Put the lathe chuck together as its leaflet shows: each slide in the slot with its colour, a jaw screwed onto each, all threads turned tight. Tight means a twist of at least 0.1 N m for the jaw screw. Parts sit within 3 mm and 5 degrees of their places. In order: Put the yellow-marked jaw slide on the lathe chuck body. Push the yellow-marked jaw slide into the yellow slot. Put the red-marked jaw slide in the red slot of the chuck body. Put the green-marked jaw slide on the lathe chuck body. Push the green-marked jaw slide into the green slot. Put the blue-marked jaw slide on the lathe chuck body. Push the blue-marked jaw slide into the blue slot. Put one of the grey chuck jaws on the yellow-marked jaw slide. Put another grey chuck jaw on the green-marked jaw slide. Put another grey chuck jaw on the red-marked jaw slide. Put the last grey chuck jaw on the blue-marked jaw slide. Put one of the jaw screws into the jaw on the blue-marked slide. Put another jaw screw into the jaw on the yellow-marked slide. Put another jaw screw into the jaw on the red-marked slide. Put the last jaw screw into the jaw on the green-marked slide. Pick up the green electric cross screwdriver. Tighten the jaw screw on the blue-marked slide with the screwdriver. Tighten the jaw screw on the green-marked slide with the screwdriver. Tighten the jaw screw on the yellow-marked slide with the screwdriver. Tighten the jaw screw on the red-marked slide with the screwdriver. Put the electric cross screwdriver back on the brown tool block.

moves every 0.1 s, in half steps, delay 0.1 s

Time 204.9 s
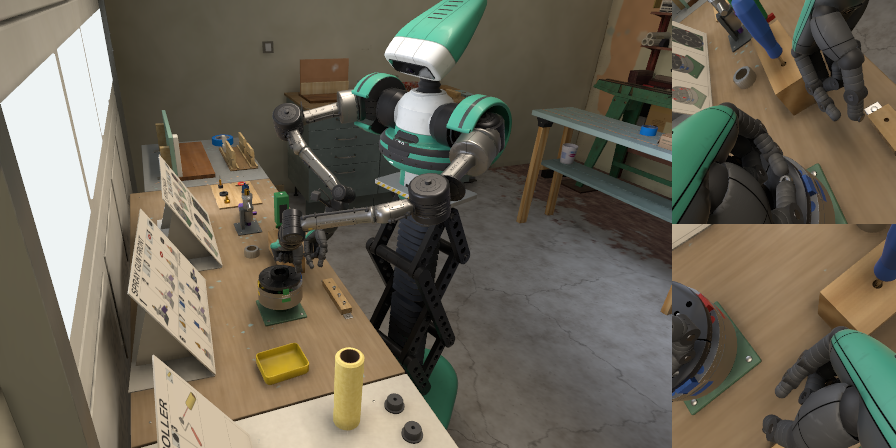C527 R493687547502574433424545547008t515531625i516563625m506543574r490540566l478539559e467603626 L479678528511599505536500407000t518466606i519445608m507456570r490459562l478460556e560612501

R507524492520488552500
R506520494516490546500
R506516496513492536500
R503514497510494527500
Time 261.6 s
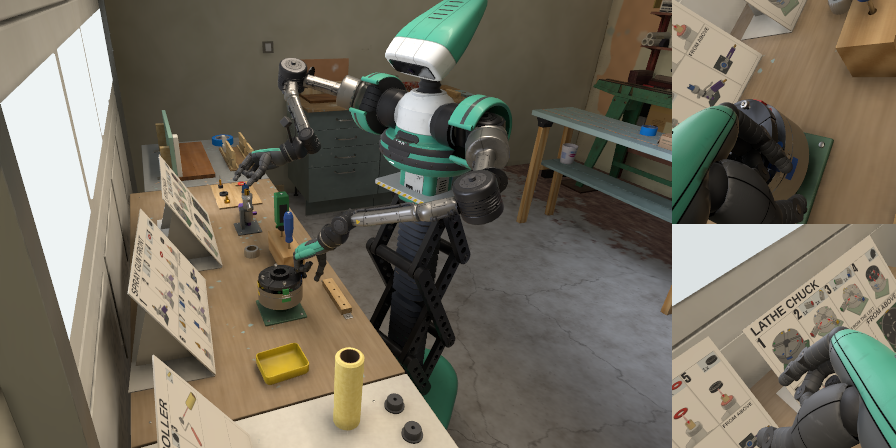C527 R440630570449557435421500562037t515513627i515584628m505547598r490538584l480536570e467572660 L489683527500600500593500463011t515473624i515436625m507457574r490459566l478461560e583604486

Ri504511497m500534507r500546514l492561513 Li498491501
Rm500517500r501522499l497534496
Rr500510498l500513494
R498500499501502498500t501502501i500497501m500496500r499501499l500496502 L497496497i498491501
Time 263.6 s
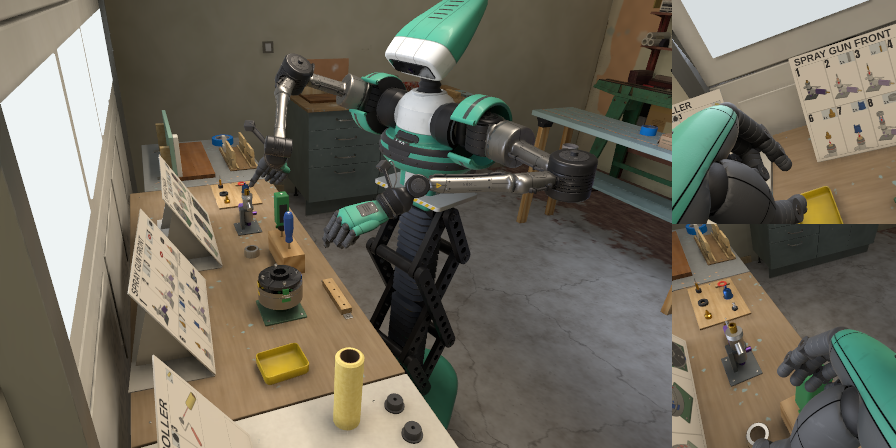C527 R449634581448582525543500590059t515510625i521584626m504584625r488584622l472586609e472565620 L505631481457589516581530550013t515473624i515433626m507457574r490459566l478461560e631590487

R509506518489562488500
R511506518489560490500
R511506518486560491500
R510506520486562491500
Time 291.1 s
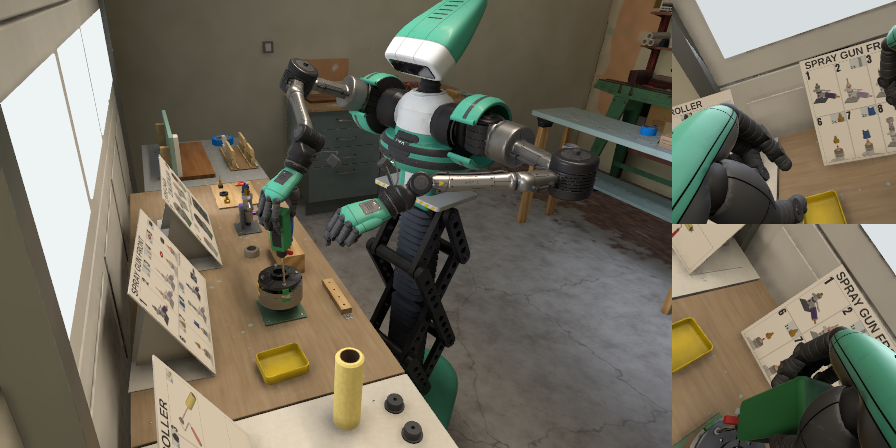C527 R475636510500600502434502425035t503520623i522567624m506573625r486576621l472567609e476565609 L506629481456588515579531553013t515473624i515433626m507457574r490459566l478461560e631590487

R497510501t524541486
R497510501503506499500t526541486m498488497
hold
Rt527542485
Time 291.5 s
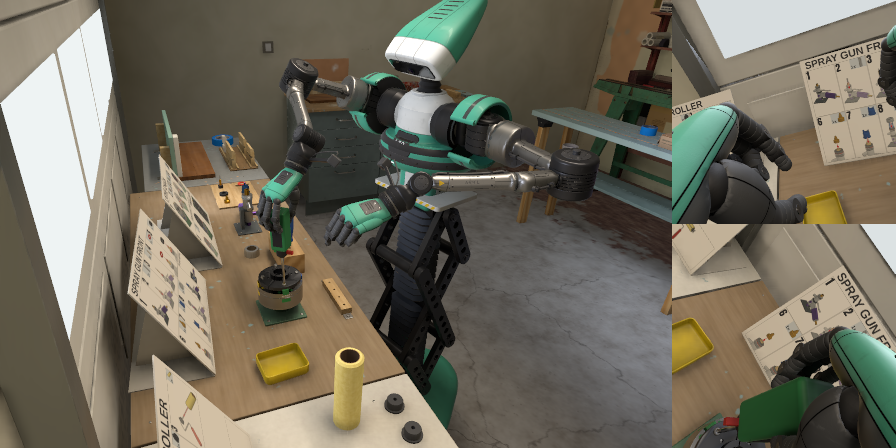C527 R475636510500600502435502424035t503520623i522566625m506573625r486576621l472567609e476565609 L506629481456588515579531553013t515473624i515433626m507457574r490459566l478461560e631590487

hold
hold
hold
hold
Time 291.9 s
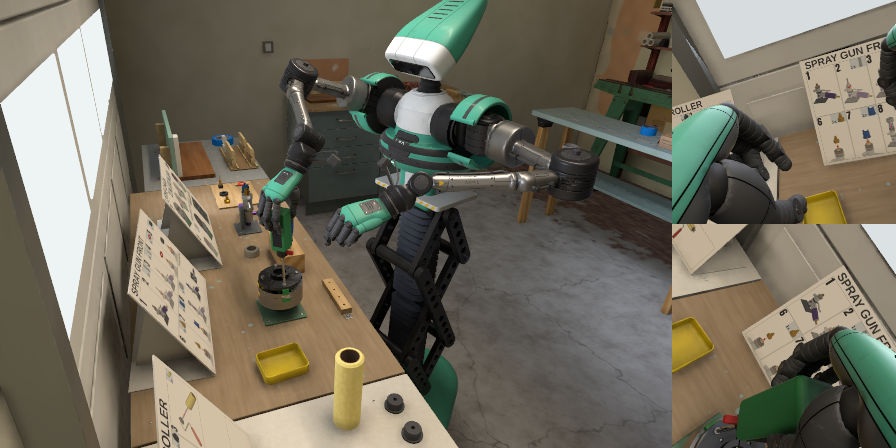C527 R475636510500600503435502424036t506520623i522567625m506573625r486576621l472567609e476565609 L506629481456588515579531553013t515473624i515433626m507457574r490459566l478461560e631590487

hold
R497500501500498500500
R497490501500488500500
R498484499500484500500t523541484i497484495m498487496r500494499
R498482499500486500500
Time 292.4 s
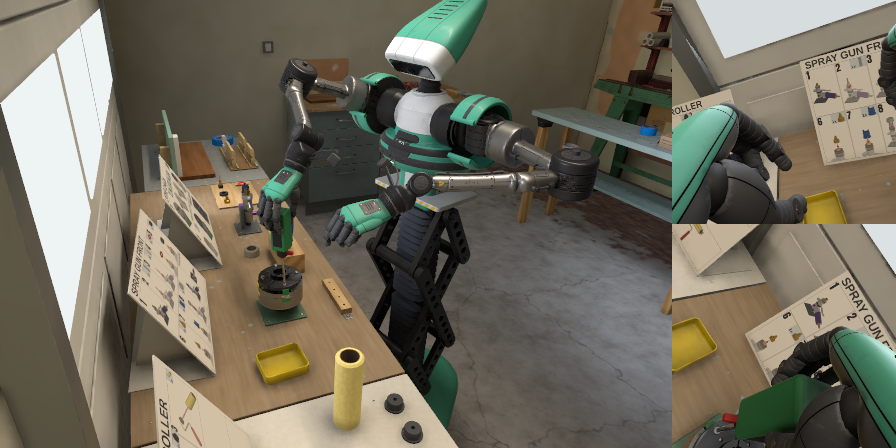C527 R475635510500600503440502420036t509520624i522569625m506573625r486575621l472567609e476565610 L506630480456588515579531553013t515473624i515433626m507457574r490459566l478461560e631590487

R500480500500486500500
R503478499499486502500
R503478499497488501500
R503476499497490501500t504539486i499480494r502495499
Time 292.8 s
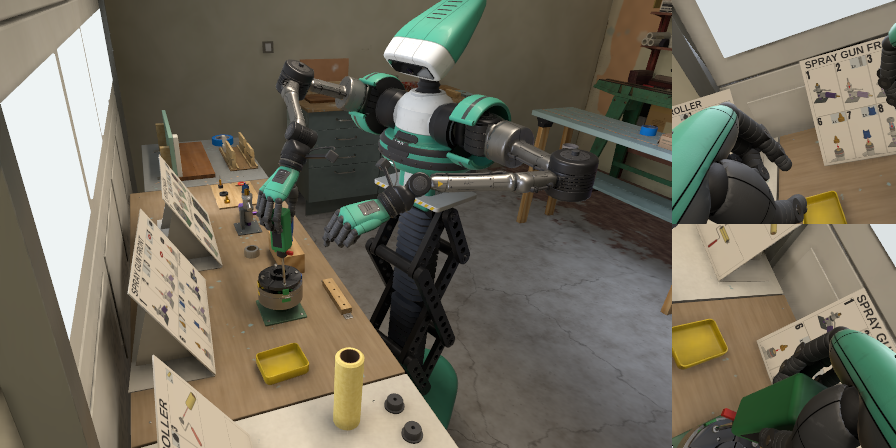C527 R474635510500600504452503413037t515520624i521570626m504573625r485573621l472567609e474567613 L505630480456588515579531553013t515473624i515433626m507457574r490459566l478461560e631590487

R503470499498492499500
R503464499500494500500
R505472504
R502480505502502501500
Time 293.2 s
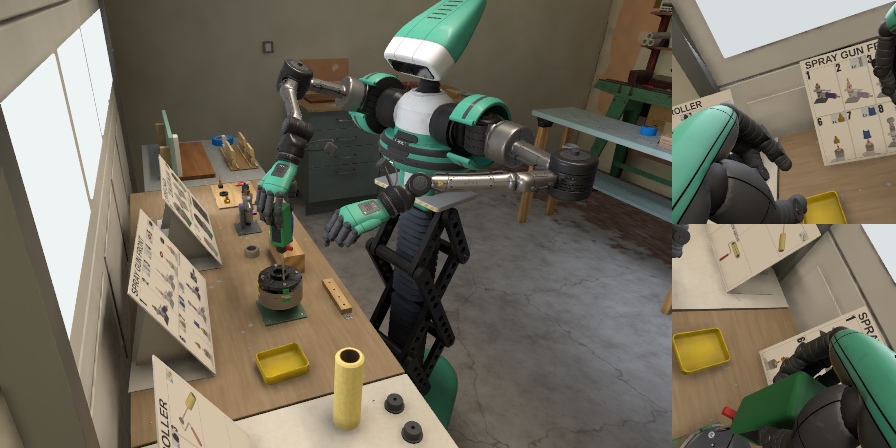C527 R474631509500600502459502409036t515521624i521571626m504573625r486572621l472567609e473566614 L505629480456588515579531553013t515473624i515433626m507457574r490459566l478461560e631590487

R489486507500508500500
R475494512500514500500
R462500518499520502500
R458504523499524502500
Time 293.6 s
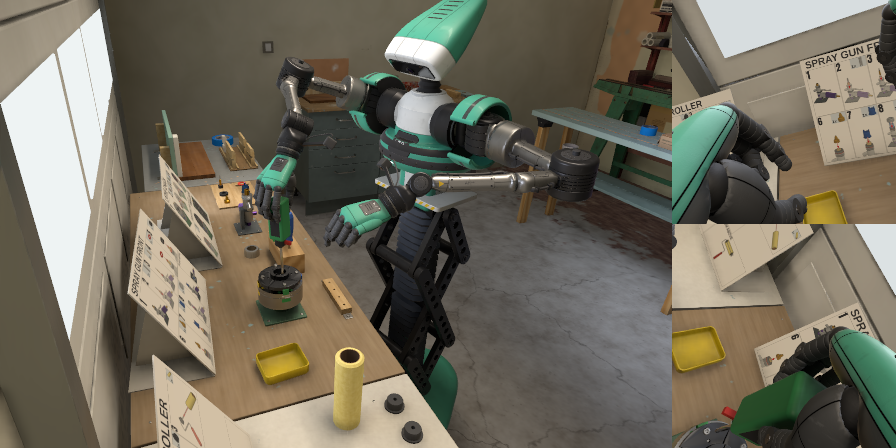C527 R472628511500600503454502411036t515521624i521572626m504573625r486572621l472567609e473565615 L505630480456588515579531553013t515473624i515433626m507457574r490459566l478461560e631590487

R458510523499524502500
R460514522501524503500
R466516518501520503500
R475512512499514502500
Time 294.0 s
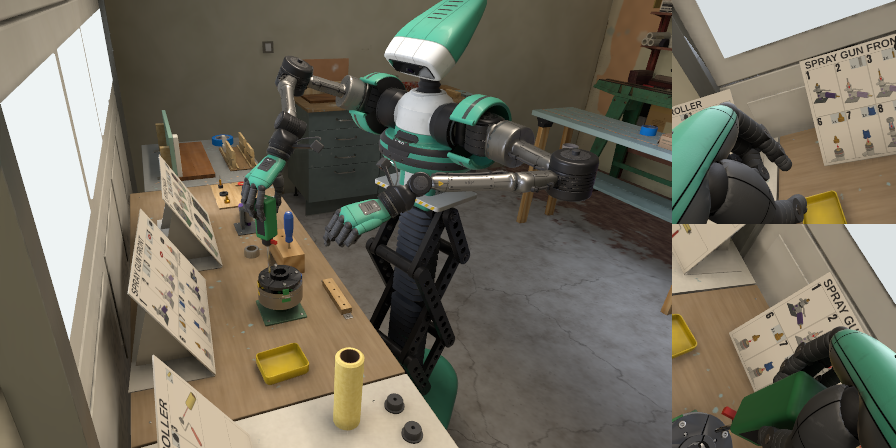C527 R463630515499600503440501420036t515521624i521572626m504573625r486572621l472567609e472565618 L505630480456588515579531553013t515473624i515433626m507457574r490459566l478461560e631590487

R487506508
hold
hold
hold
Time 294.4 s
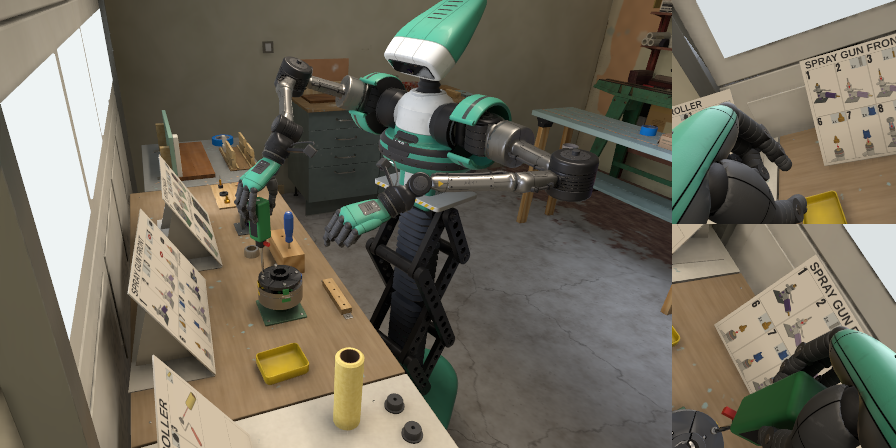C527 R460632517498600502435501424036t515521624i521572626m504573625r486572621l472567609e472565618 L505630480456588515579531553013t515473624i515433626m507457574r490459566l478461560e631590487

hold
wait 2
R503498499
hold
R502496501
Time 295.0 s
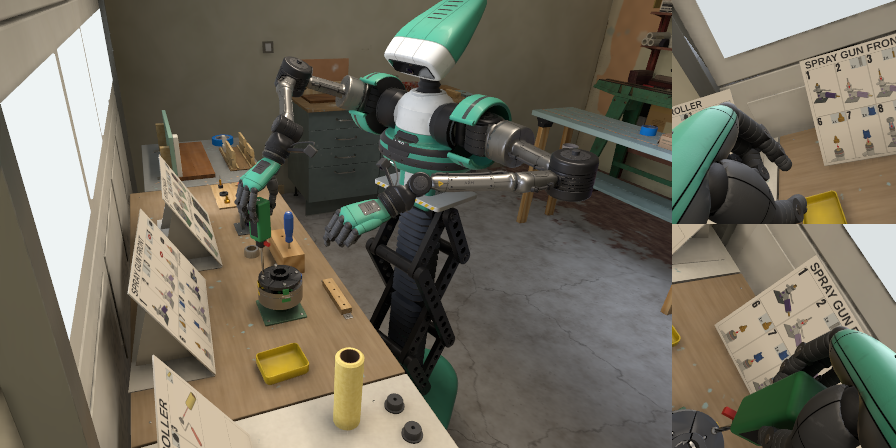C527 R460632517498600502435501424036t515521624i521572626m504573625r486572621l472567609e472565618 L505630480456588515579531553013t515473624i515433626m507457574r490459566l478461560e631590487

hold
hold
R497488501
R496478501
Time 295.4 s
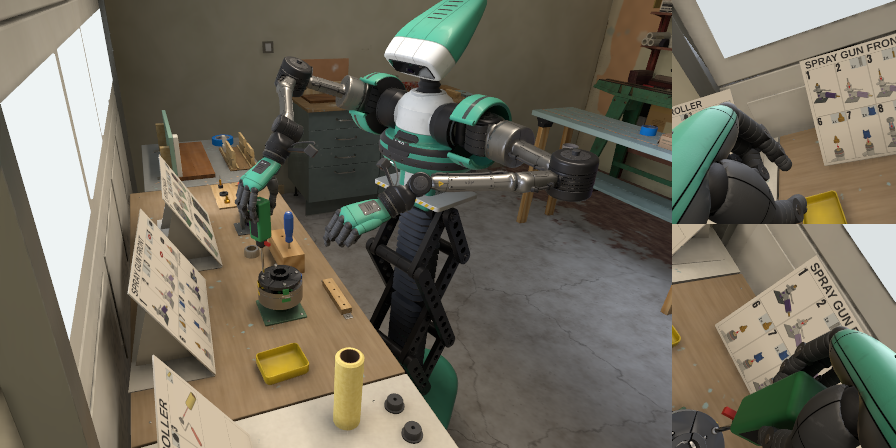C527 R460632517498600502435501424036t515521624i521572626m504573625r486572621l472567609e472565618 L505630480456588515579531553013t515473624i515433626m507457574r490459566l478461560e631590487

R497480501
hold
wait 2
R500498500
R500506500
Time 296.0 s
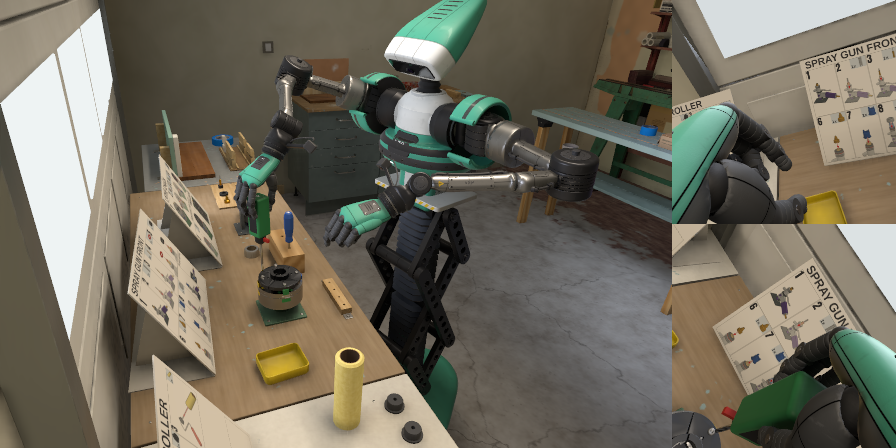C527 R460629517498600502435501424036t515521624i521572626m504573625r486572621l472567609e472564619 L505630480456588515579531553013t515473624i515433626m507457574r490459566l478461560e631590487

R500514500
R500520500
R500520500t502537486i499478493m501488496
R502518501
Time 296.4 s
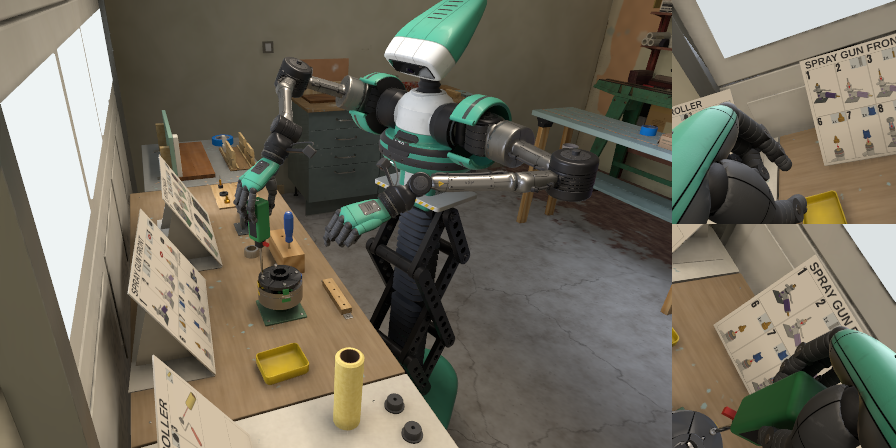C527 R459633517498600502435501424036t515521624i521572626m504573625r486572621l472567609e472566618 L505630480456588515579531553013t515473624i515433626m507457574r490459566l478461560e631590487

R502514501
R502514501
hold
R499512502503502499500
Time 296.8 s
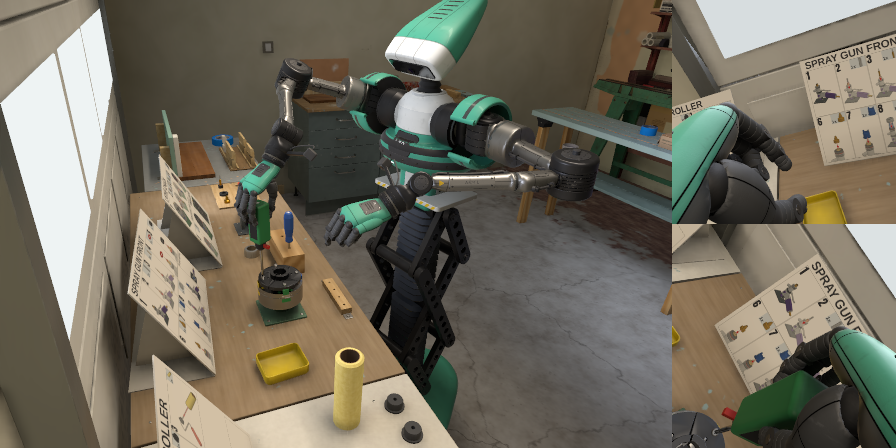C527 R460634516498600502435500424036t515521624i521571626m504573625r486572621l472567609e472567618 L506629481456588515579531553013t515473624i515433626m507457574r490459566l478461560e631590487

hold
hold
hold
hold
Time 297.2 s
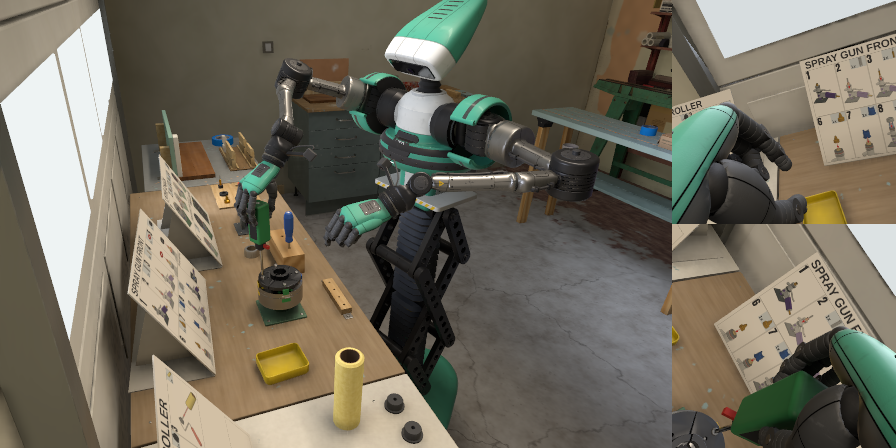C527 R460634516498600502434500424036t515521624i521571626m504573625r486572621l472567609e472567618 L506630480456588515579531553013t515473624i515433626m507457574r490459566l478461560e631590487

hold
hold
hold
hold
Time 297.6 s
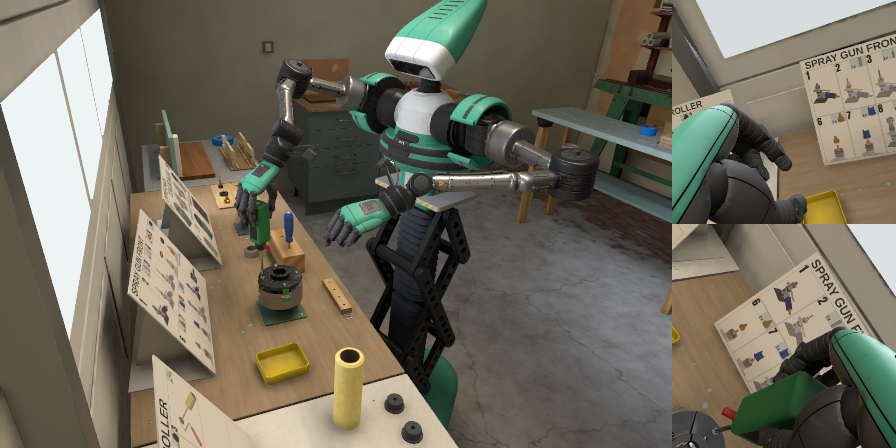C527 R460634516498600502434500424036t515521624i521571626m504573625r486572621l472567609e472567618 L506629480456588515579531553013t515473624i515433626m507457574r490459566l478461560e631590487

hold
hold
R499512502
hold
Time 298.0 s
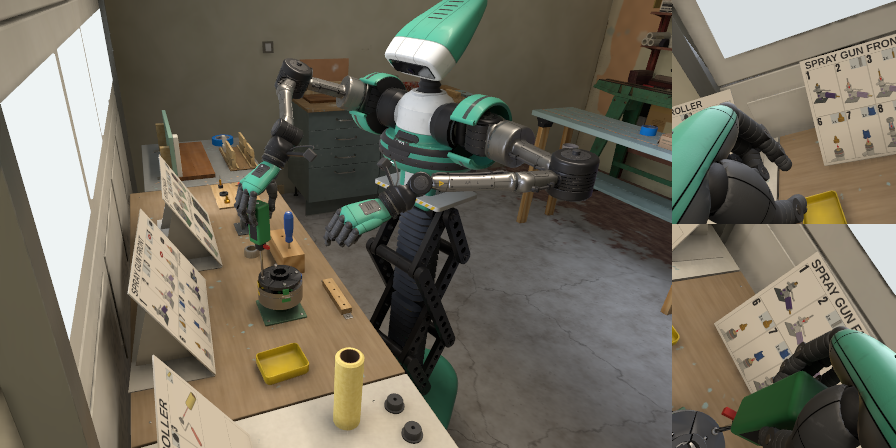C527 R460634516498600502434500424036t515521624i521571626m504573625r486572621l472567609e472567618 L506629480456588515579531553013t515473624i515433626m507457574r490459566l478461560e631590487

hold
hold
hold
hold
